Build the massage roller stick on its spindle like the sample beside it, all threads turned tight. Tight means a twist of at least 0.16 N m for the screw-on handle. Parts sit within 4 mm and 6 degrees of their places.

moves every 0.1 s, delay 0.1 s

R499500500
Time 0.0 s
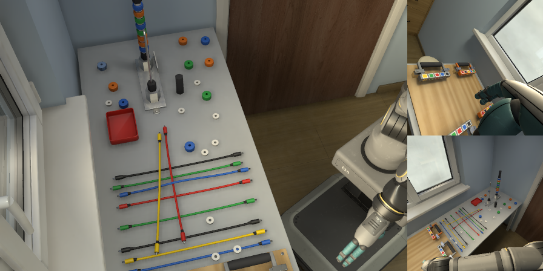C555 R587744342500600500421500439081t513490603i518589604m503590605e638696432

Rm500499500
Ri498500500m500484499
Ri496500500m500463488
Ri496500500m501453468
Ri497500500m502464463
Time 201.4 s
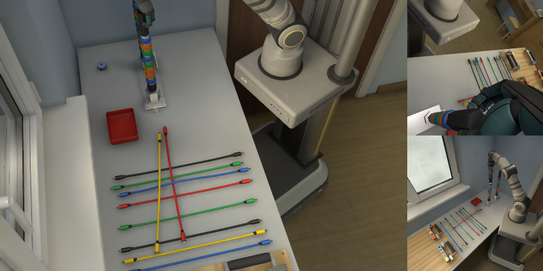C555 R455736521480594528556534424026t512520604i520558605m505559605e523690509

R496500499500564500500t503522493i499489497m499487496
R496500499500567500500e515490492
R495500500500567500500
R495500501501567500500
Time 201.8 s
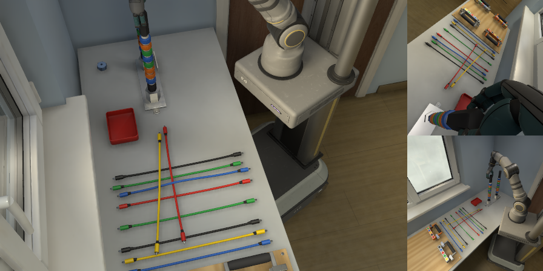C555 R455737521505594534487534407025t512520604i520557605m505558605e527687508

R496500503501567500500
R497500504501567500500
R498500504500567500500e515495484
R499500504500567500500e511499479
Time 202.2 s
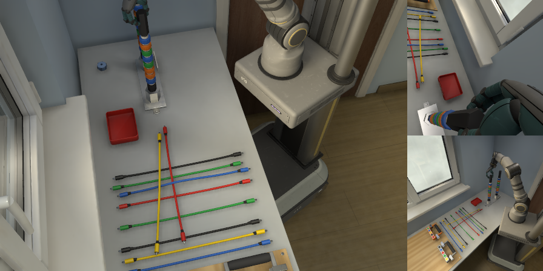C555 R454737522529594518420534450025t512520604i520557605m505558605e534684504

R500500504500567499500
R500500504501567499500
R501500503501567499500
R502500503500567499500e491518469
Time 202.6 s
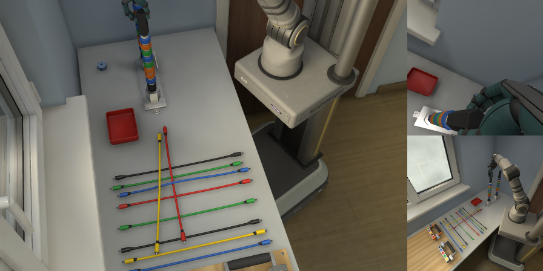C555 R454737522533594489410534528025t513520604i520557605m505558605e537684496

R503500502500567500500
R503500502500567500500
R504500501500567499500
R504500501499563499500
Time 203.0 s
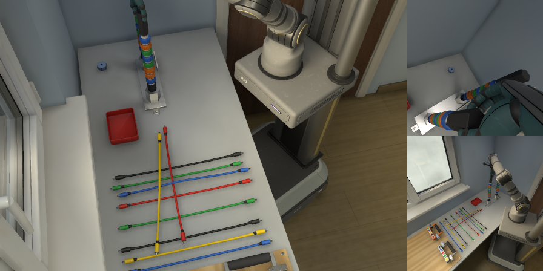C555 R455737523513594469464534587025t513520604i520557605m505558605e533691485

R502500500500543500500
R501500500500520500500
Rt504522493
hold
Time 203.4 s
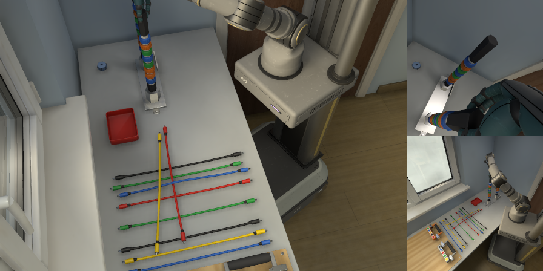C555 R455737523493594467519533592025t513520604i520557605m505558605e527697483

R499500500499500500500
hold
Rt502517495i499492498m500491496
Rt501506499i500497500m500497499
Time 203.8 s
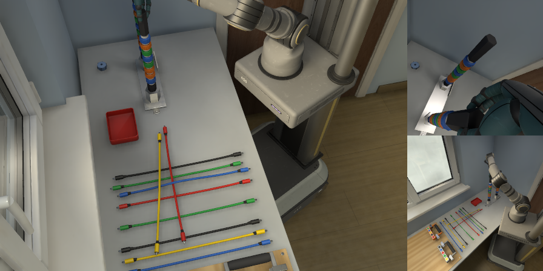C555 R455737523493594467519534592026t514519604i520558605m505558605e527698483

Rt500499500i500501500m500501500
R500500500499499500500t500499500i500501500
R499500500499495500500t500499500i500502500m500502500
R498500500499475500500t500498500i500502500m500503500e507494501
R496500500500452500500t500495500i500506500m500507500
R496500500500437500500t500492500i500509500m500507500
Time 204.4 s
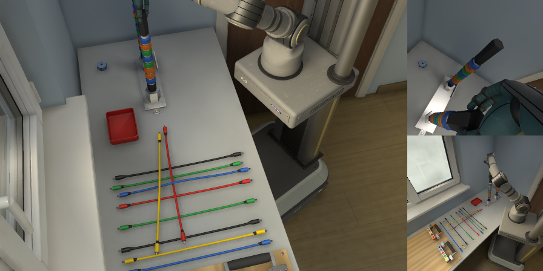C555 R455737523500594465501535594031t513517604i520561605m505561605e528697483

R496499499500432500500t500494500i500506500
R496500498500432500500t499497500
R497500497500432500500e513480527
R498500496500432501500
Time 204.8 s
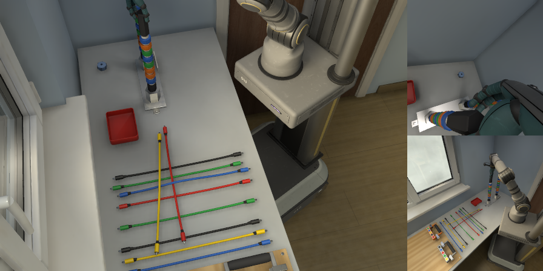C555 R454737522526594477429535562044t513511604i520567605m505567605e535688490

R499499496500432501500
R499499496500432501500
R500499496500431500500e491500519
R501500496500431500500e486504515
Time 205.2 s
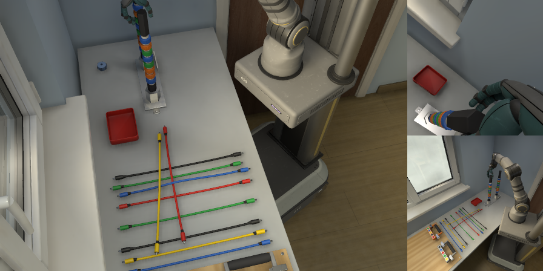C555 R454737522534594506407534484044t512510604i520567605m505567605e537683500

R502500496500432500500e484507512
R503500497500432500500
R503500498500432500500
R504500499500431500500
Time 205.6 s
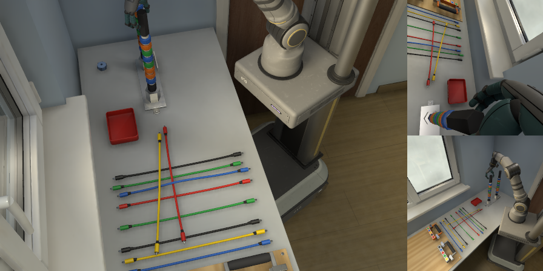C555 R455737521517594530454535418044t512510604i520567605m505567605e531685505

R504500500500432500500
R504500501500432500500
R504500501500434499500t500504500i500497500m500497500
R503500502500444499500t500506500i500495500m500495500
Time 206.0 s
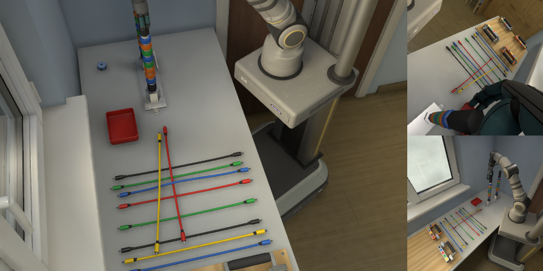C555 R455737521487594532534535413044t512511604i520567605m505567605e525689509

R502500502500458500500e494504498
R500500501500477500500t500505500i500495500m500495500
Rt500504500i500495500m500495500
Rt500504500i500495500m500495500
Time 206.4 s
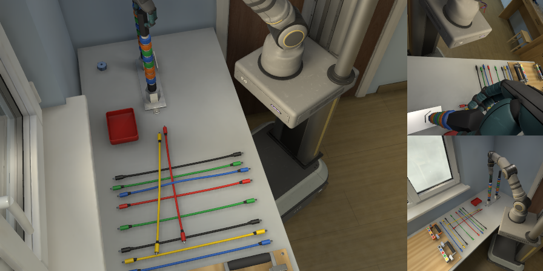C555 R455737521474594522571534438034t513516604i520562605m505562605e523690509

Rt500504500i500495500m500495500
R500500500500501500500t501500500i499500500m501500500
R500500500500503500500t501509498i499497499m500496498
R499500499500512500500t502519495i499492498m500492497
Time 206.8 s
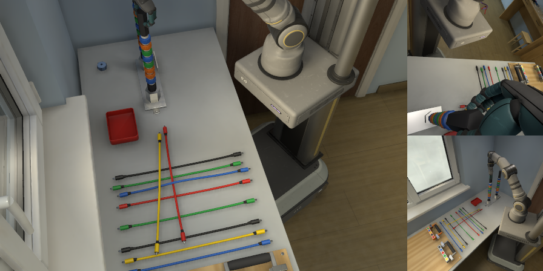C555 R455737521474594522571534439029t513517605i520559605m505559605e523691509

R499499499500524500500t502524492i499489497m499489496
R498499499500542500500t502522493i499489497
R496500498500557500500t502523493i498488497m499488496
R495500499500566501500
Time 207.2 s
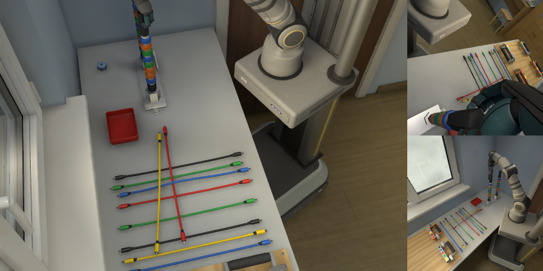C555 R455737521485594530543534417025t513521604i520558605m505558605e523690509

R495499499501568501500e515490492
R495500500501568500500
R495500501500568500500
R496500503500569500500
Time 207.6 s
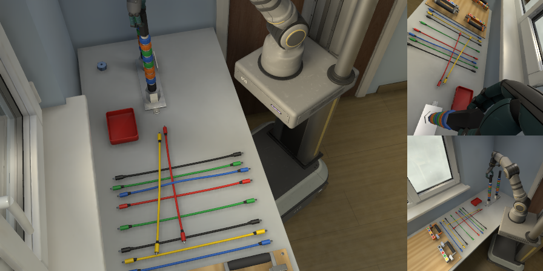C555 R455737521514594531464534413025t512520604i519558605m505558605e528687507

R497500503501569500500
R497500504501568500500e516494484
R498500504501568500500e512498480
R499500504500568500500e507502477
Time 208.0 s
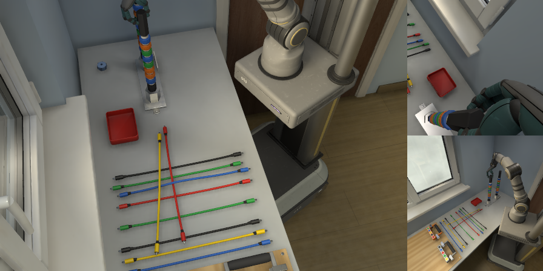C555 R454737522533594509410534474025t512520604i519558605m505558605e535683503

R500500504500569499500e502507474
R501500504500569499500e496512471
R502500503500569499500e491518469
R503500503500568499500
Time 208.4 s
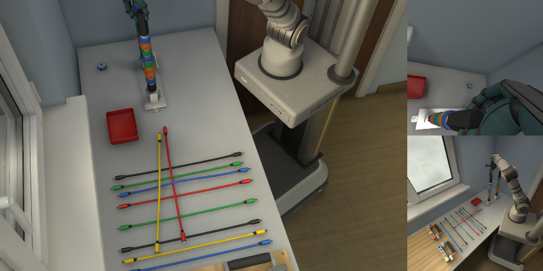C555 R454737523528594480423534554025t512520604i519558605m505558605e536685494

R504500502500568499500
R504500501500569499500
R504500500500565500500
R502500500500544500500
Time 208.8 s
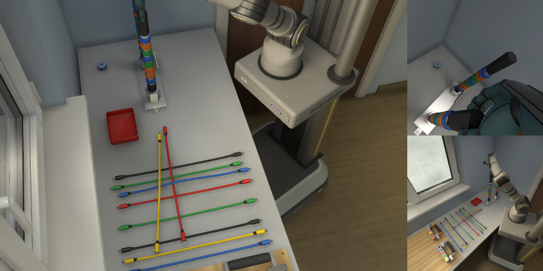C555 R455737523502594466493534594025t512521604i519558605m505558605e531694484

hold
R500500501499505499500
hold
hold
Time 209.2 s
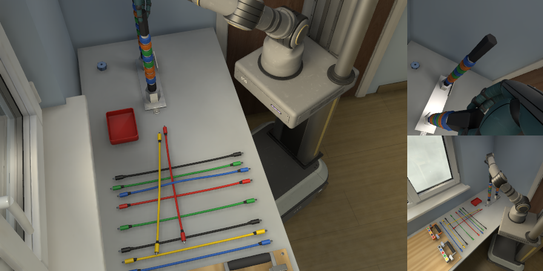C555 R455737523493594467520534592025t512521604i519558605m505558605e527697483

Rt501517495i500491498m500491497
Rt500506499i500497499m500497499
R500500500499499500500t500499500i500501500m500501500
R499499500499495500500t500499500i499501500
R498500500499475500500t500499500i499502500m500502500e508493500
R496500500500452500500t500498500i500502500m500503500
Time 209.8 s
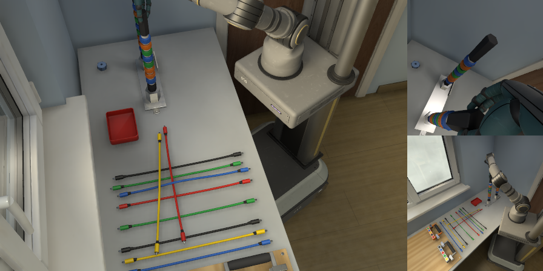C555 R455737523494594466518534592029t512518604i520559605m505559605e527697484

R496500499500437500500t500495500i500506500m500506500
R496499499500433501500t500492500i501507500m500507500
R497500498500432501500t500492500
R497500497500432500500t500496500e513481527
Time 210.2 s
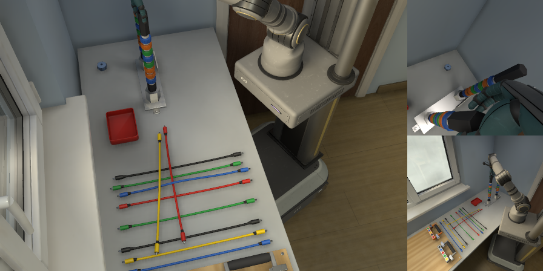C555 R454737522517594470454535582039t512514604i519565605m505565605e533690487

R497500496500432500500t500499500m501501500
R498499496500432500500t500501500
R499499496500432500500
R501499496500432500500
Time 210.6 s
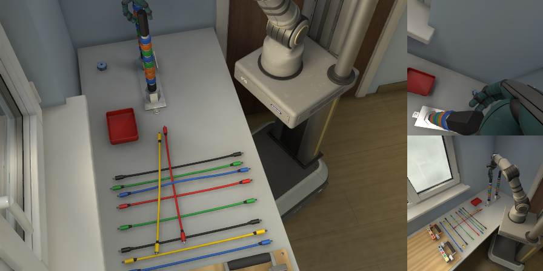C555 R454737522534594494408535516045t512510604i520567605m505567605e537684498

R501499496500432500500e487503515
R502500496499432500500e484507511
R503501497499432500500
R503500498499432500500
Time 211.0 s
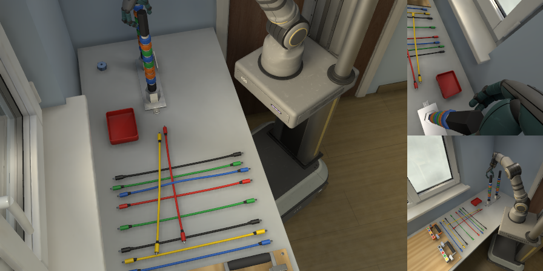C555 R454737521526594523429535439044t512511604i520567605m506567605e533684505

R504500499500432500500
R504500500500432500500
R504500500500432500500
R503500501500434500500t500503500i500497500m500497500
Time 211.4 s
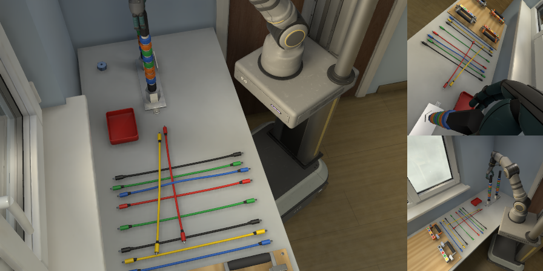C555 R455737521499594535503535406044t512511604i520567605m506567605e527688508

R503500501500444500500t500505500i500495500m500495500
R502500502500458500500t500505500i500495500m500495500e494505498
R501500501500477500500t500505500i500495500m500495500
Rt500504500i500495500m500495500
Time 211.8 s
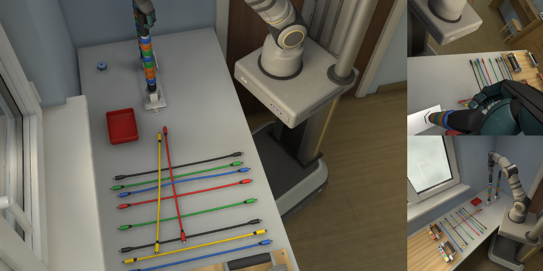C555 R455737521476594524565534433037t512514604i520563605m506563605e523690509

Rt500504500i500495500m500495500
Rt500504500i500495500m500495500
Rt500499500i500497500m500499500
R500500500500503500500t501509498i499496499m500496498
